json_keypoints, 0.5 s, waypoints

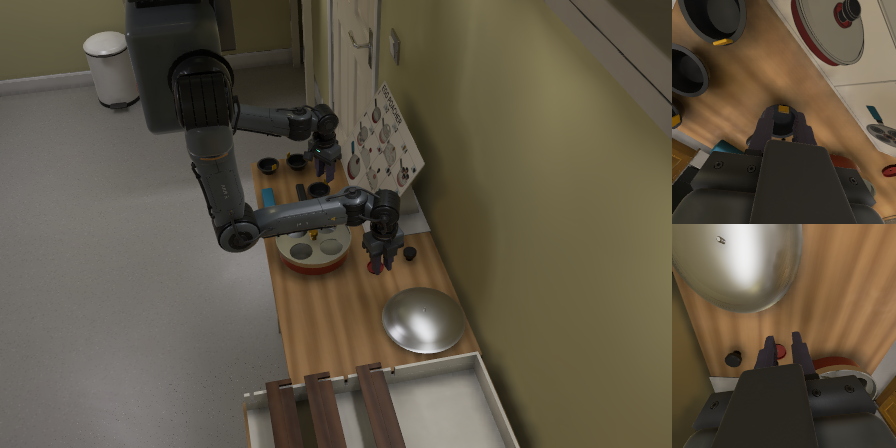R 418 -237 110, 0 0 -100, -97 -25 0, 24. L 356 204 69, 0 0 -100, 59 -81 0, 30. Base. Camera 65 -1380 1428, 14 70 -70, 98 -21 -1
{"right": {"points": [418.3, -237.5, 229.9, 439.0, -231.7, 109.9, 396.5, -242.7, 110.0]}, "left": {"points": [356.1, 204.4, 188.9, 370.9, 183.8, 69.0, 341.4, 224.3, 68.9]}, "base": [0.0, 0.0, 0.000]}

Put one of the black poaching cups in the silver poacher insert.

{"right": {"points": [487.7, -329.5, 212.3, 500.7, -311.6, 92.3, 474.4, -346.7, 92.2]}, "left": {"points": [356.3, 204.4, 188.9, 371.0, 183.9, 69.0, 341.6, 224.4, 68.9]}, "base": [-0.1, -0.2, 0.000]}
